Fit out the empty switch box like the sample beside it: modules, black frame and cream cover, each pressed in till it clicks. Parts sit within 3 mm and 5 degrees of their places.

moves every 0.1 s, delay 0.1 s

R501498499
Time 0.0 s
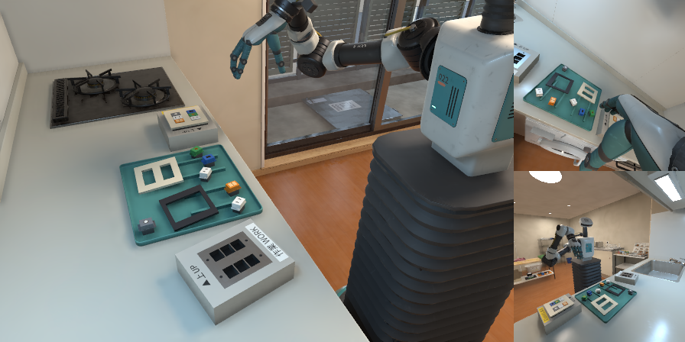C534 R502587484500600500404500473096t515488623i521606624m504606625r487607622l472604602e545596539

R501496499
R502490499e503492503
R502483499e505485502
R502476499500500501500e506478502
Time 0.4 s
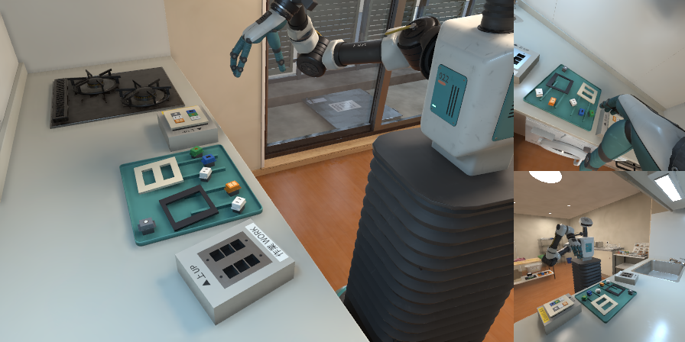C534 R502584484500600500404500473096t515488623i521606624m504606625r487607622l472604602e545595539

R502473498e503478499
R501472498e501477497
R501473498e502477498
R501476499e504477501
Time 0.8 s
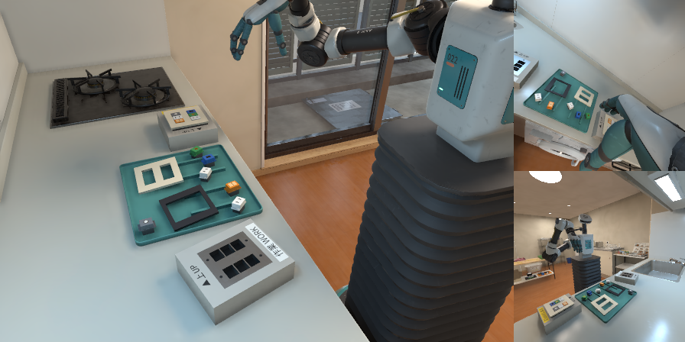C534 R502574484500600500404500473096t515488623i521606624m504606625r487607622l472604602e545586537

R501477499e504478501
R501477499e504479501
R501479499e504479502
R501479498e504480502
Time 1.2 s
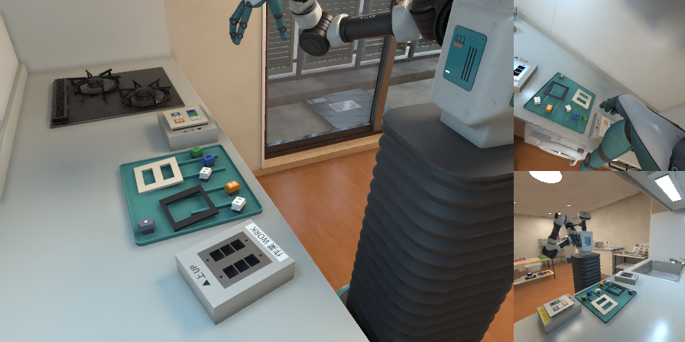C534 R502565484500600500404500473096t515488623i521606624m504606625r487607622l472604602e545578536

R500479498e504479502
R500478498e504478502
R501479499e505478503
R501479499e504479503
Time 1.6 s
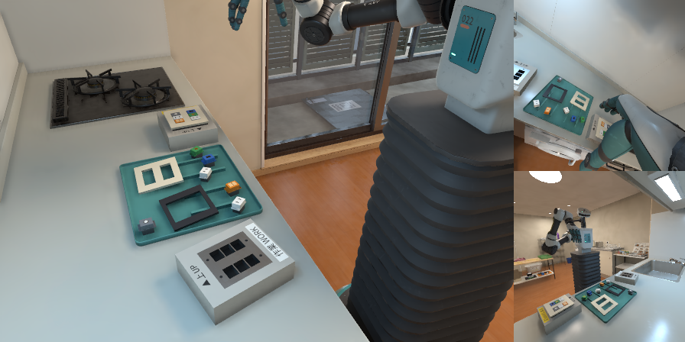C534 R502556484500600500404500473096t515488623i521606624m504606625r487607622l472604602e546570535

R501481499e504481503
R501483498e505482504
R501488498e508484507
Re507490507
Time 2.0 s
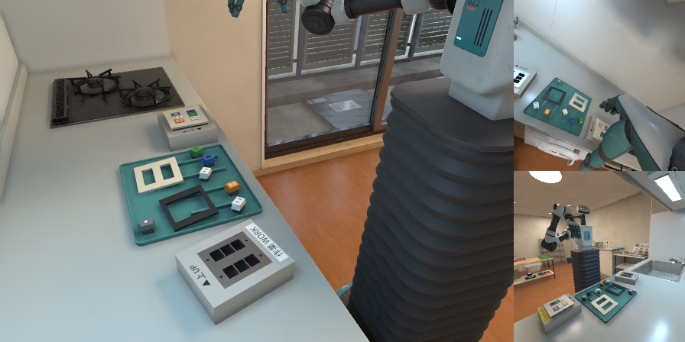C534 R502550484500600500404500473096t515488623i521606624m504606625r487607622l472604602e546562535

hold
R501500499
hold
hold
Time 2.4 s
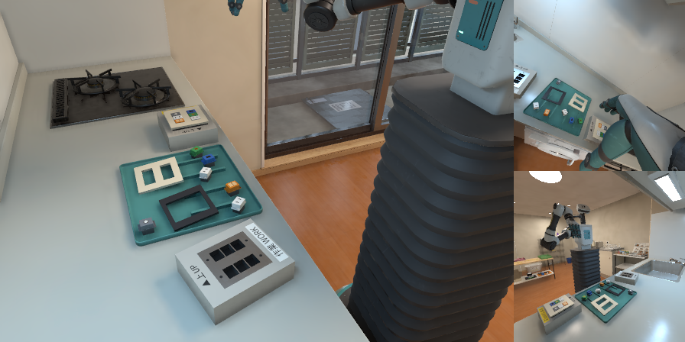C534 R502549484500600500404500473096t515488623i521606624m504606625r487607622l472604602e548560536

hold
B501503507
B504510522
B507518539
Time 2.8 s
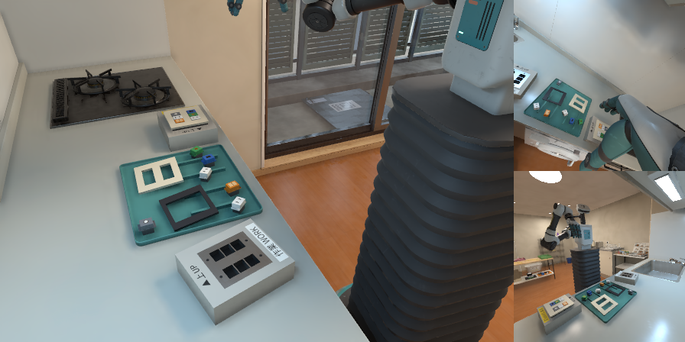C534 R502549482500600499404500472096t515488623i521606624m504606625r487607622l472604602e547560535

B509524552
R498498492501500499500 B510527560
B510527560
R500498500 B508523550
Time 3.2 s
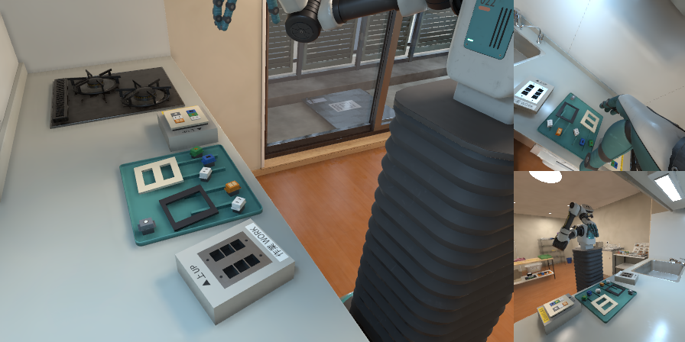C534 R496549450500600500410500457096t515488623i521606624m504606625r487607622l472604602e533561512

B506516536
B503507518
hold
hold
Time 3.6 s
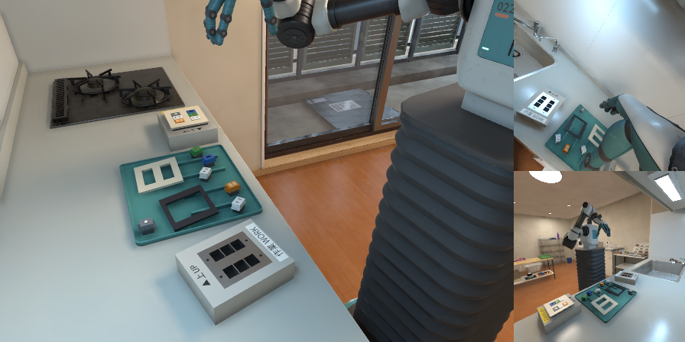C534 R495549433500600501414501449096t515488623i521606624m504606625r487607622l472604602e525560496

hold
hold
hold
hold
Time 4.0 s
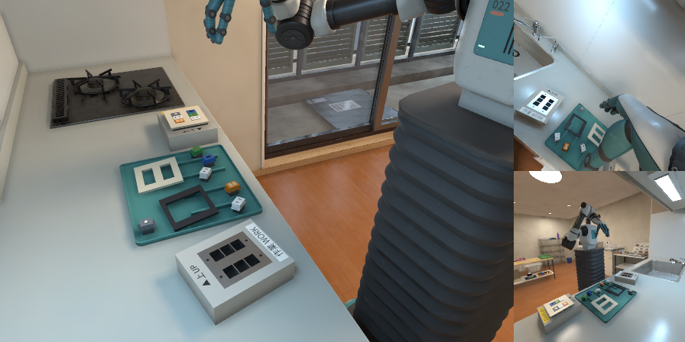C534 R495549435501600500414501449096t515488623i521606624m504606625r487607622l472604602e525560495

hold
hold
hold
R502498499i499500500m500496500
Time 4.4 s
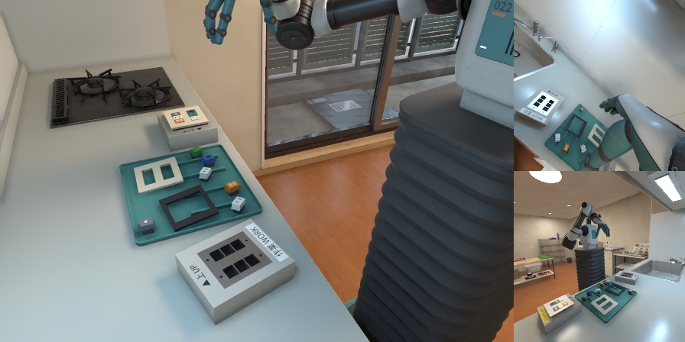C534 R495549434501600500414501449096t515488623i521606624m504606625r487607622l472604602e525560495

Ri497500500m500476497r500484501l500495502
Ri496500500m501450480r500456492l502471507
Ri495500500m502446456r502438465l506442491
Rm502466457r503453448l507442463
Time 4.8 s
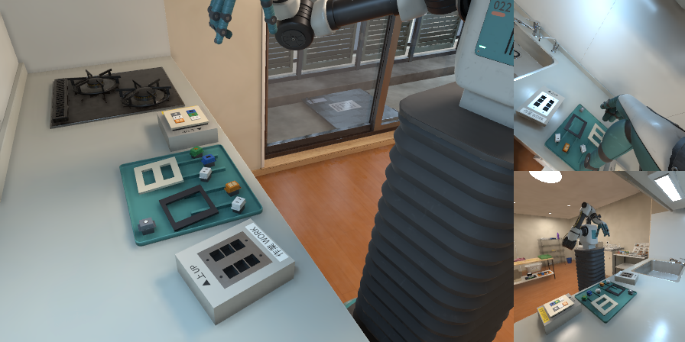C534 R495549434501600500414501449083t515488623i518605624m505566614r487574619l473585608e525560495

Rm501488474r502479458l505468455
Rl501493470
Rm500499495l500501487
Rr500500498
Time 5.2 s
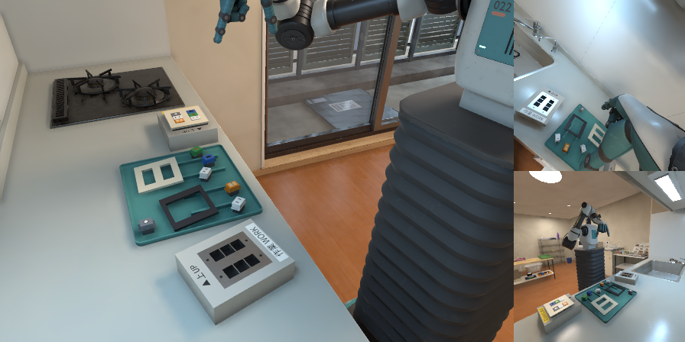C534 R495549434501600500414500449072t515488623i515605624m506544578r490539570l478539564e525560495

Rr500500498l500501497
Rl500500499
Rr500500498
Rr500501499
Rr500501499
Rr500501499
R501498498499500500500
R501498497498501499500
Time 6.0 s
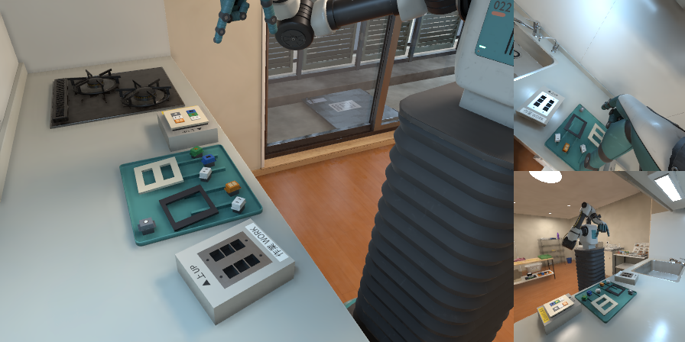C534 R495549434501600500414501449072t515488623i515605624m506544575r490540566l478539560e525560495

R501498496497502498500
R501498494496503498500
R500498493495504498500
R500499492493504497500
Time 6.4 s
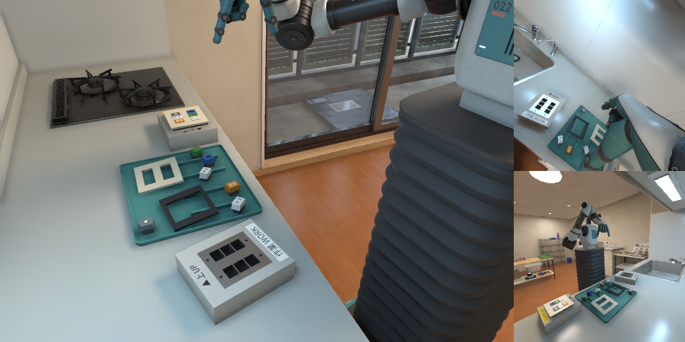C534 R495549432503600496413500452072t515488623i515605624m506544575r490540566l478539560e525561495

R501499491492505496500
R500498490491506495500
R500498489490507494500
R500497487489507493500
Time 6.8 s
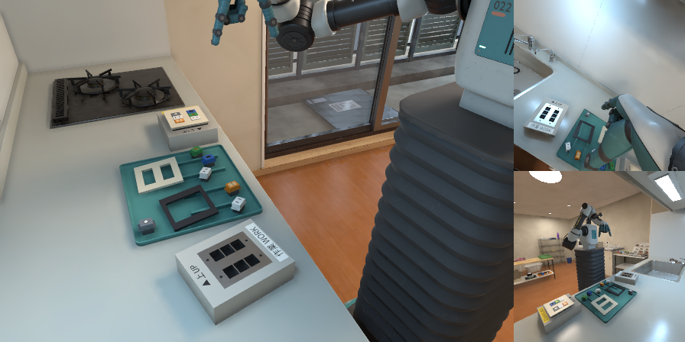C534 R495549429507599485409500458072t515488623i515605624m506544575r490540566l478539560e525561495

R500497487488508492500
R499496486487509491500
R499496485486510490500
R498495484485510489500
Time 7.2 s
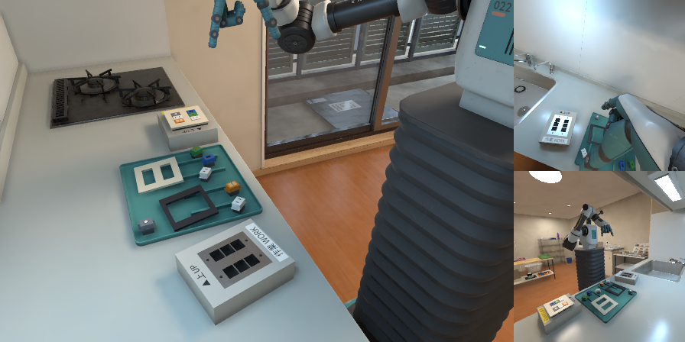C534 R494548423515593467405505468072t515488623i515605624m506544575r490540566l478539560e526563494

R498495484484511488500
R497494485484512486500
R497493485483512485500
R496492485482513484500
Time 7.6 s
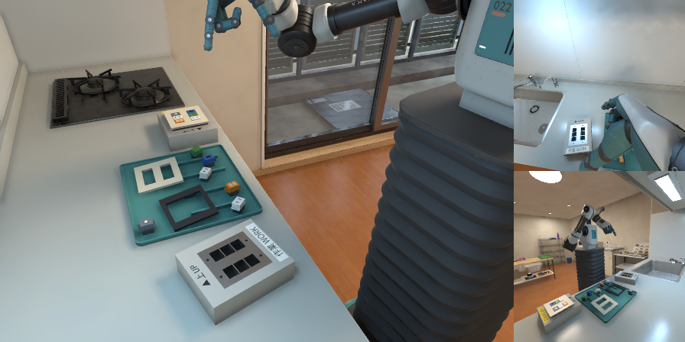C534 R493546416524580445403516481072t515488623i515605624m506544575r490540566l478539560e526565493

R495492485482514482500
R494491485481514481500
R493490486480515479500
R492490488480515478500
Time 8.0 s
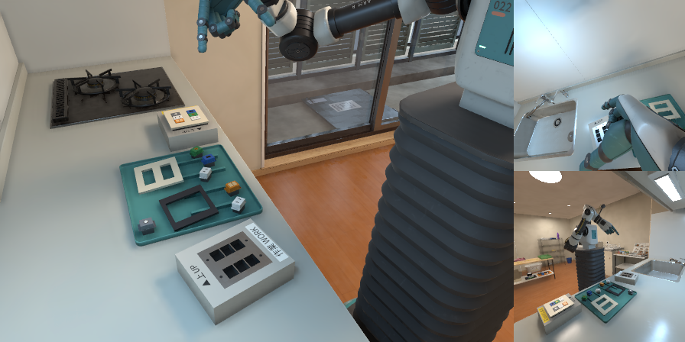C534 R491543409528556422407536493072t515488623i515605624m506544575r490540566l478539560e527567493

R490490489480515476500
R489490490480515474500
R487490491479515472500
R486490493479515471500
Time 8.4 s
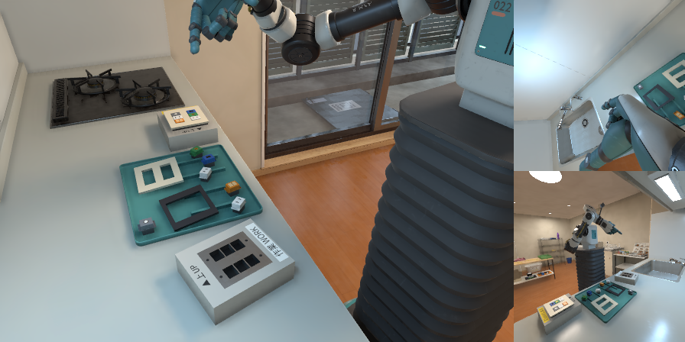C534 R486538404522522405423564497072t515488623i515605624m506544575r490540566l478539560e528570492

R484492495479515470500
R483493497479515469500
R482494499479515467500
R480496501478515465500
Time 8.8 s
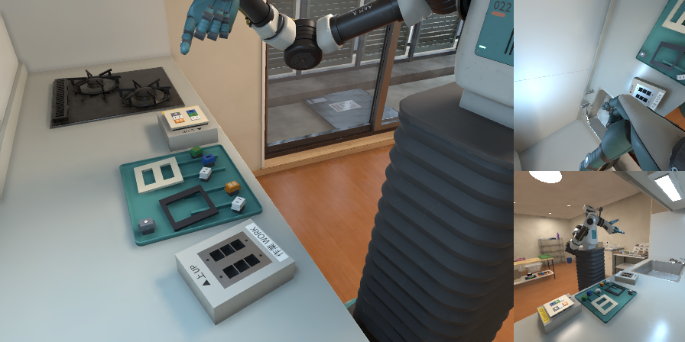C534 R478533402503487401455588487072t515488623i515605624m506544575r490540566l478539560e530572491

R479497502478514465500
R478500504477514464500
R478502505477513463500
R478505507477512462500
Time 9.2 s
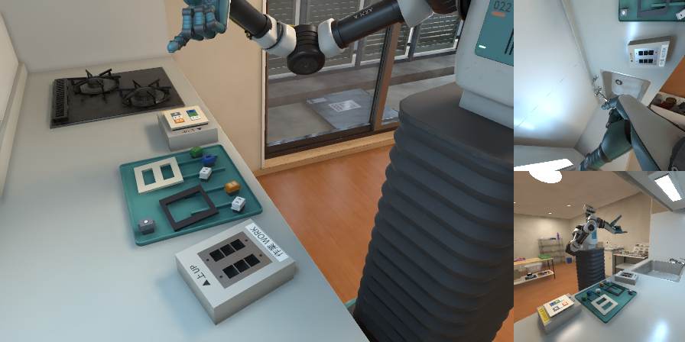C534 R468532404470463412497593462072t515488623i515605624m506544575r490540566l478539560e531576491

R477507508477511462500
R477509509476511461500
R478511509475511461500
R479514506471509459500
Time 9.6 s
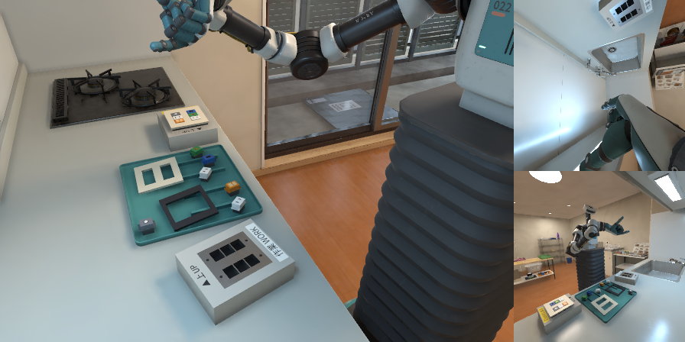C534 R456535408436463433533566433072t515488623i515605624m506544575r490540566l478539560e533579490

R486511494464505464500
R495507482463502475500
R500507476465502483500
R500509477468504486500
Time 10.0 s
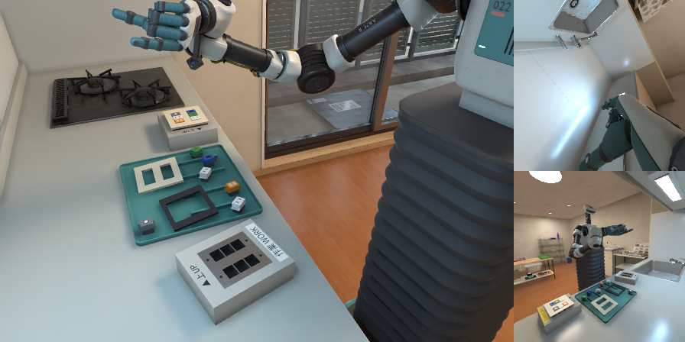C534 R449541408416474453547507412072t515488623i515605624m506544575r490540566l478539560e537587483

R498515481470506484500
R493521487474509483500
R481524497481516484500
R470522508492523488500
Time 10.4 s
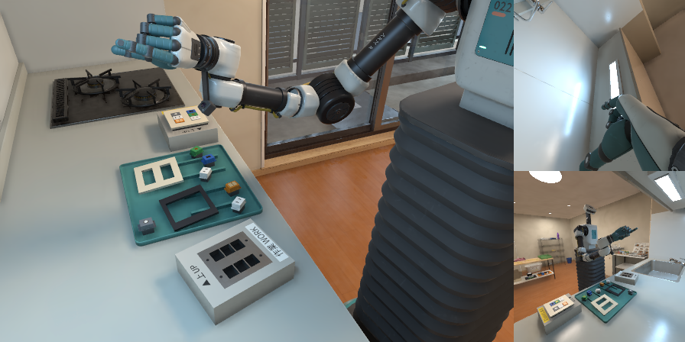C534 R446547401407478471536461415072t515488623i515605624m506544575r490540566l478539560e546598465

R466519517501526491500
R468519521506526491500
R473520522508525490500
R478521521509524490500
